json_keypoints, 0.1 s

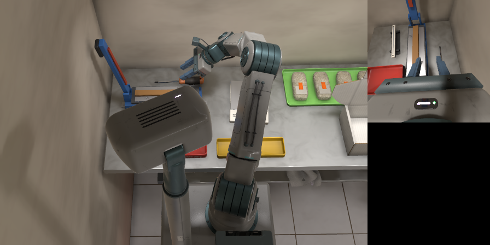R 624 149 991, 1 73 -68, 100 0 1, 40. Base. Camera -448 110 2315, 54 2 -84, 0 -100 -3
{"arm": {"points": [622.9, 60.6, 1072.9, 594.4, 148.6, 990.9, 653.9, 148.4, 991.6]}, "base": [0.0, 0.0, 0.000]}

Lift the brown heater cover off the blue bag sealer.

{"arm": {"points": [592.0, 86.2, 1077.1, 563.1, 174.6, 995.6, 622.6, 174.5, 996.2]}}
